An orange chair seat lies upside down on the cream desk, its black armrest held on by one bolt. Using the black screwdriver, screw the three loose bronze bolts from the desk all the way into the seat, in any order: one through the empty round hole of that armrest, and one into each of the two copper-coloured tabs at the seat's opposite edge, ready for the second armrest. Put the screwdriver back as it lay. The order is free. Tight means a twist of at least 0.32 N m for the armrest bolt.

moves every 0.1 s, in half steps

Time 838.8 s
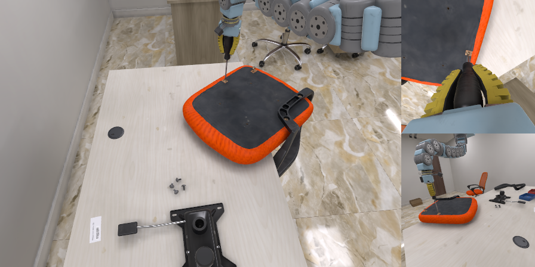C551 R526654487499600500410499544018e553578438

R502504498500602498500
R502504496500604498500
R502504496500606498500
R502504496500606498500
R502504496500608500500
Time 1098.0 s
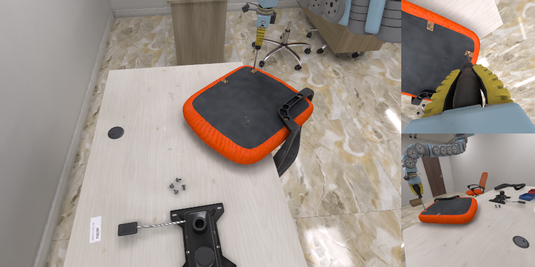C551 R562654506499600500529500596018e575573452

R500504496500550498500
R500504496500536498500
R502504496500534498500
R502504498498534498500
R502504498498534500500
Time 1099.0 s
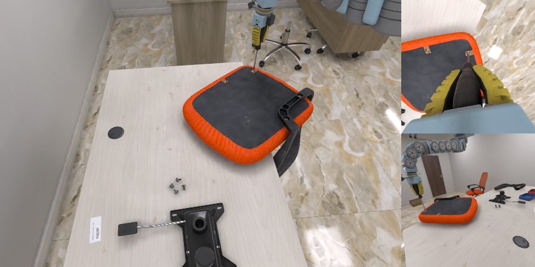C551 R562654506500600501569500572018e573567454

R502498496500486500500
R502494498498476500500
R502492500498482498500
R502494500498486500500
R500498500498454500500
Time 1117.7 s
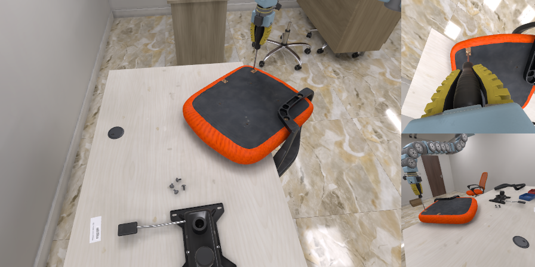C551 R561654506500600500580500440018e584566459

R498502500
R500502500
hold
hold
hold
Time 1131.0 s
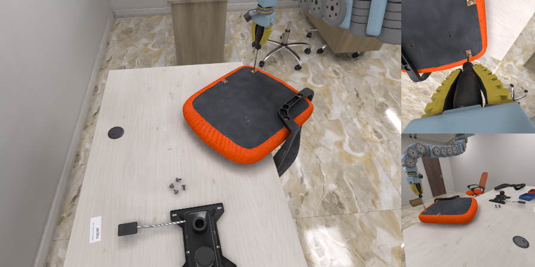C551 R562653505501600500424501565018e575575452

R498500502500388502500
R500502502500388500500
R500500502500390500500
R498498500498390500500
R500498502498390500500
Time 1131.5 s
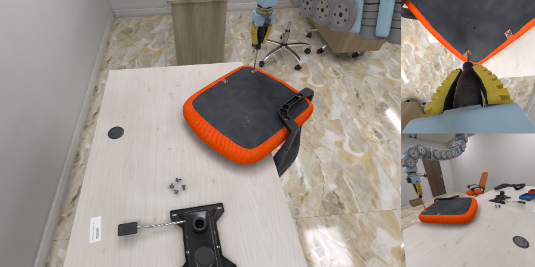C551 R561654505500600500407500464018e579580452

R498498502500390502500
R498498500500390502500
R500500500500390500500
R498498504500388500500
R500500502500390500500
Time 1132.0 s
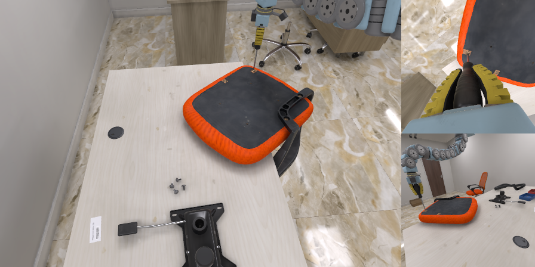C551 R561654506500600500487500401018e580579453

R500500500500390500500
R500502498500388500500
R500500500500388500500
R500500498500394500500
R500500500500434502500
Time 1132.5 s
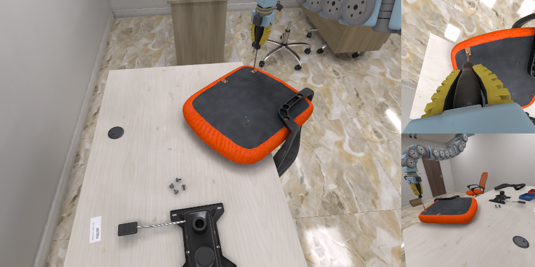C551 R561654506500600500577500436018e582578454

R500500500500476502500
R500498502500496500500
R498500500
hold
hold
hold
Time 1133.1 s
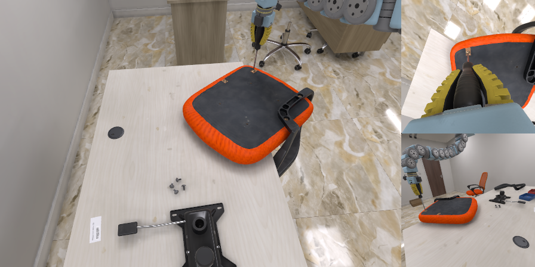C551 R561654506500600500580500439018e582578454

R500500502
R500502502
hold
R500504500
hold
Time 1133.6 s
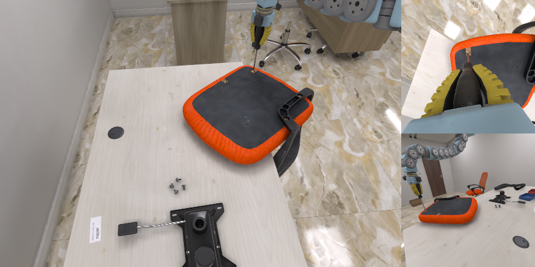C551 R561654506500600500579500439018e582577455

hold
R502502498
hold
R502500500
hold
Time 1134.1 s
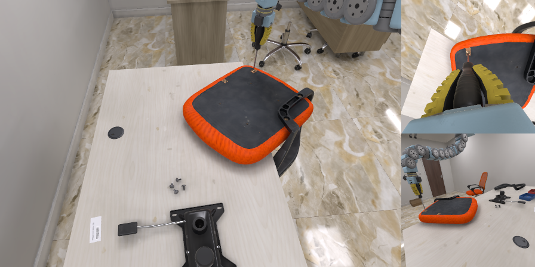C551 R561654506500600500579500439018e583578454

R502502500
hold
hold
R500502500
R500500502
hold
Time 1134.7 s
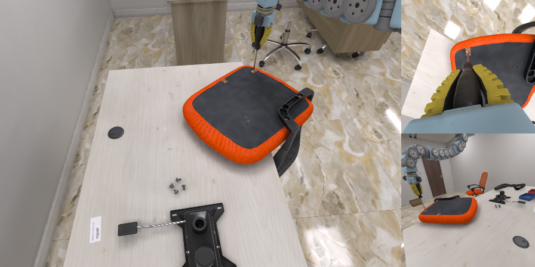C551 R561654506500600500579500439018e583577454

hold
R498502500
hold
hold
hold
hold
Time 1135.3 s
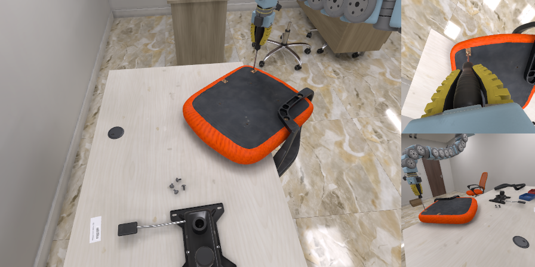C551 R561655506500600500579500439018e582577454

R500502502
R500504502500506500500
R500502500500546500500
R502504498502588500500
R502504500502604500500
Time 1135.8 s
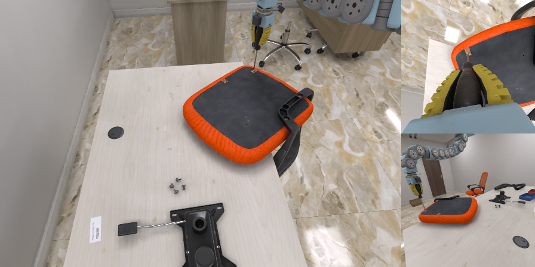C551 R561655506500600500562500422018e582579454

R502504500500608500500
R502502500500610500500
R502504498502610500500
R502502498500608500500
R502502498500608500500
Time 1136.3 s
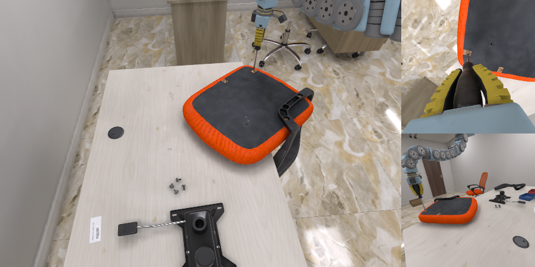C551 R562655506500600500464500407018e581581452

R502502498500610498500
R502502498500610498500
R502502498500608500500
R502502498498608500500
R502502498498610500500e486480502
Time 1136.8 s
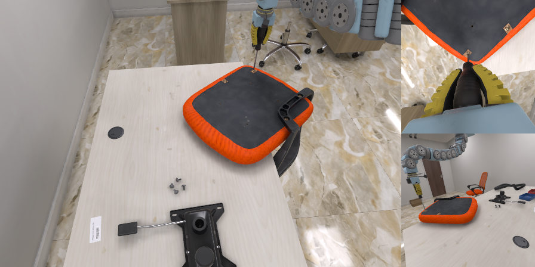C551 R562655506500600500400500495018e579580452

R502502498500612500500
R500502496500612498500
R500502498498608498500
R500502498498604498500
R502502496500606498500
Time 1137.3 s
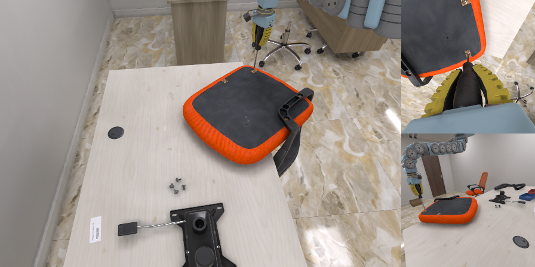C551 R562655506499600500446500584018e574569454

R502502496500608498500
R502502496500608500500
R502502498498608500500
R500502498498606500500
R502504500498602500500
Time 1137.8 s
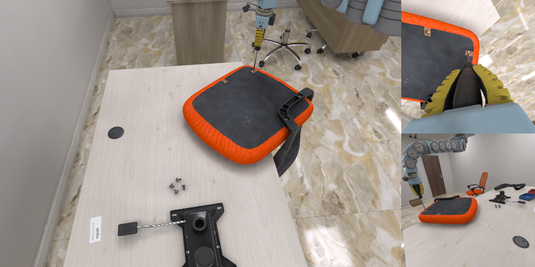C551 R562655506500600501545500590018e573567454

R500502498498568500500
R502502498500526500500
hold
hold
R502498500498486500500
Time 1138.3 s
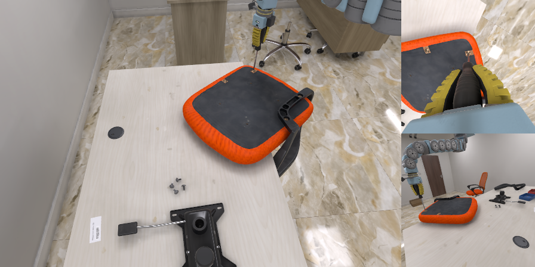C551 R562655505500600501570500572018e573567454

R502494500498474500500
R500492500500482498500
R498492500500486498500
R500496500500454498500
R500498502500416500500
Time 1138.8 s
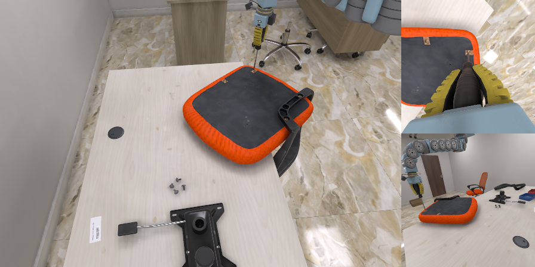C551 R562654505500600500548499588018e573566454

R498498500498398500500e503484512
R498498502500396500500
R498496504500392502500
R500498498498390500500
R502498502500390500500
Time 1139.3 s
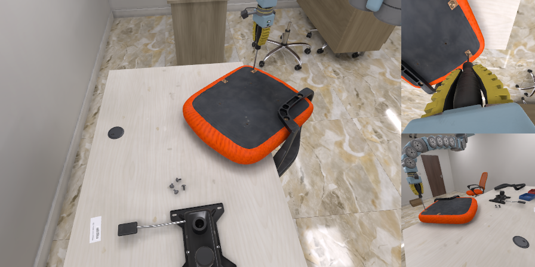C551 R562654506500600500450500586018e574560457

R500500500500390500500
R500498500498390500500
R498496502498390500500
R500500500498390502500
R500500500500390502500
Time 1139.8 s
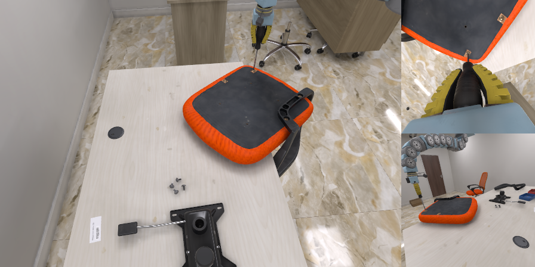C551 R561654506501600500400501497018e577557461

R500500500500390500500
R498500500498390500500
R500500500498390502500
R500498502500390502500
R500500504500390500500
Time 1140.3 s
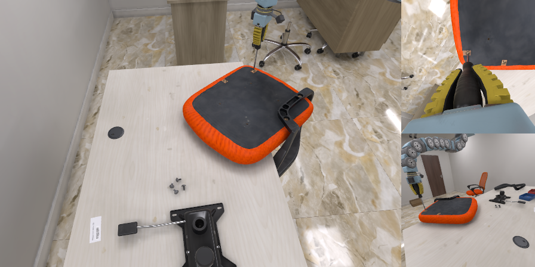C551 R561653506500600500454500411018e582561460

R500504500500392500500
R500504498500394502500
R498498504500396502500
R500500500500396500500
R502504498500394500500
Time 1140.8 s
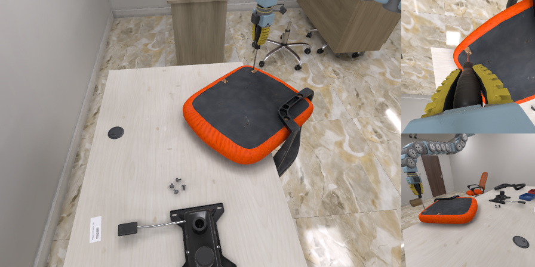C551 R561654506500600500552500415018e584566459

R502502500500418500500
R500502498500462500500
hold
hold
hold
hold
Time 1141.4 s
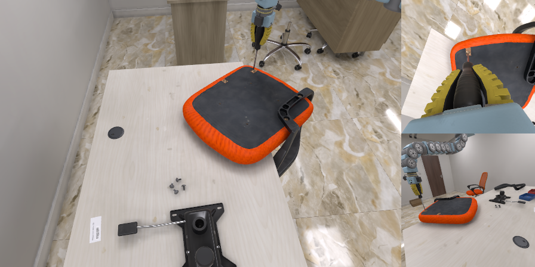C551 R561654506500600500580500440018e585567459

R500502500
hold
R500504498
hold
hold
R502502500
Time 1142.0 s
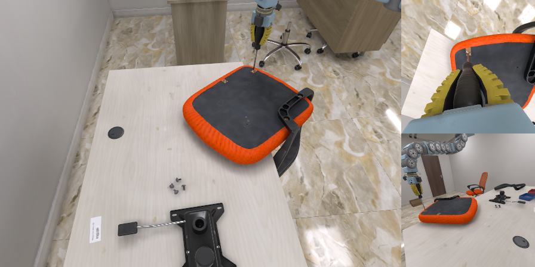C551 R561654506500600500580500439018e585567459

R502500500
hold
hold
R502502500
hold
hold
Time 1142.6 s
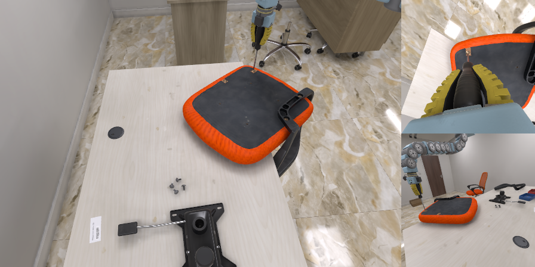C551 R562654506499600500580500439018e585567459

hold
R500500500
hold
hold
R502502500
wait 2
R500502498
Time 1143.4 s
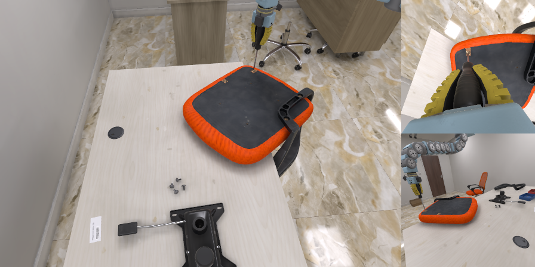C551 R562654506499600500580500439018e585567459

R498500498
hold
R500500498
R500500498
R500500500
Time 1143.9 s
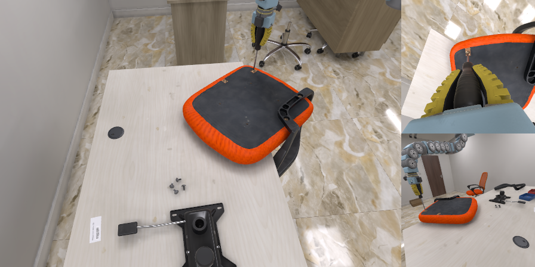C551 R562655505500600500580500439018e585566459

hold
hold
hold
hold
R500502500
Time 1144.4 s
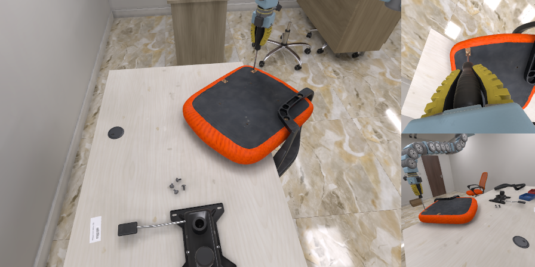C551 R562655506500600500580500439018e585566459

R500506500498504500500
R500504500500526500500
R500502498500550500500
R502502500500560500500
R500502500500562500500
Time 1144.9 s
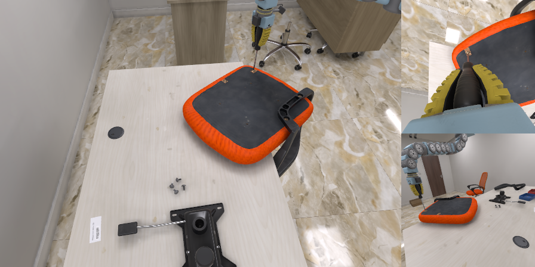C551 R561655506500600500552500414018e585568458

R502502500500564500500
R502502500500564500500e500502500
R502502500498564500500
R502502500498560500500e498504500
R502502498500544500500
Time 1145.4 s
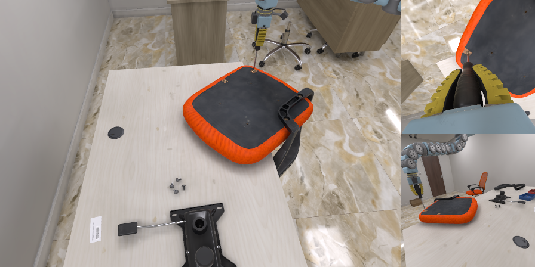C551 R561655506500600500497500400018e585569458

R502502498500530500500
R502502498500524498500
R502502498500520498500
R502502500498520500500
R504502500498522500500
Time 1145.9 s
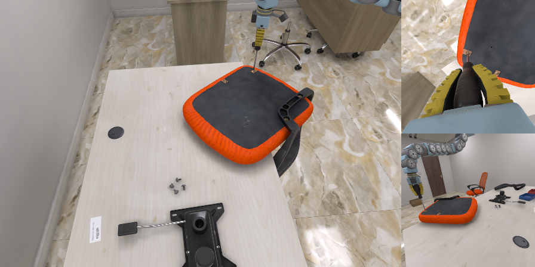C551 R562655506499600500475500403018e585569458

R502502498500522498500
R502502498500520498500
R502502500500520500500
R502502500500520500500
R502502500500520500500
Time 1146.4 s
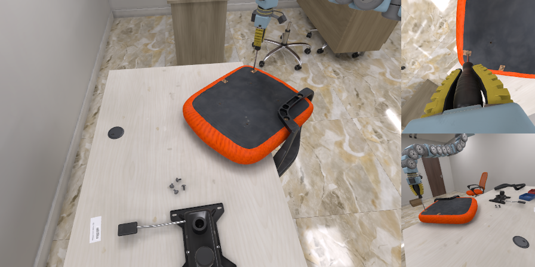C551 R562655506500600500458500409018e585572457

R502502498500524498500
R502502498500540500500
R502502500500556500500
R500504502500562498500
R500502500500562498500
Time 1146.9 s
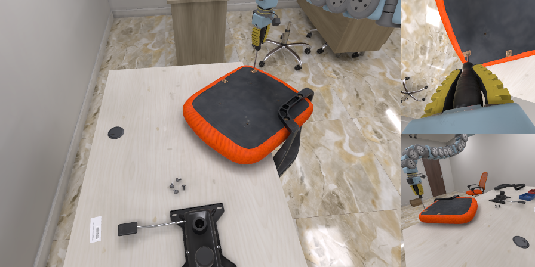C551 R562655506500600499421500439018e583576455

R502502498500562500500
R502504500500560500500
R500504502500544498500
R502502500502530498500
R502502500502522500500
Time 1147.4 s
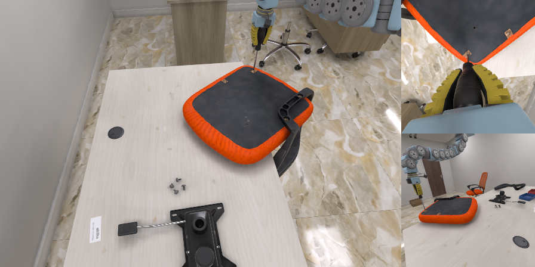C551 R562655505499600500403499477018e583579453

R502504500500520498500
R502502500500520498500
R502502500502524498500
R502502500500540498500
R502502502500552498500
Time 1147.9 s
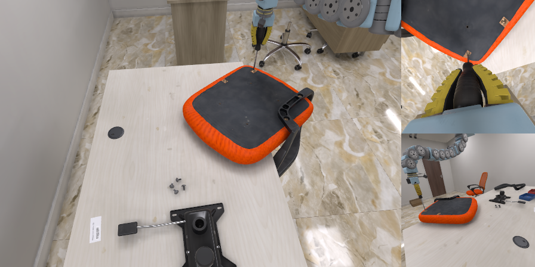C551 R562655506499600499400499507018e582580453

R504502500500542498500
R504502500502528498500
R504502500502524498500
R502502500500522498500
R502502500500520498500
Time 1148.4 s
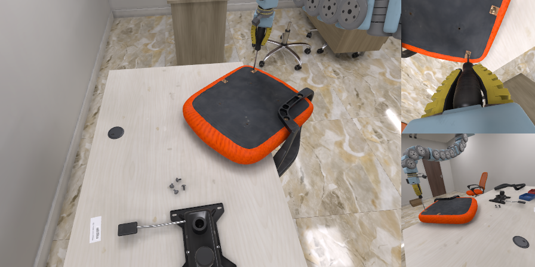C551 R562655506499600499405499531018e582580453

R502502500500522498500
R502502500500538496500
R502502500500554496500
R504502498502562498500
R504502498500560498500
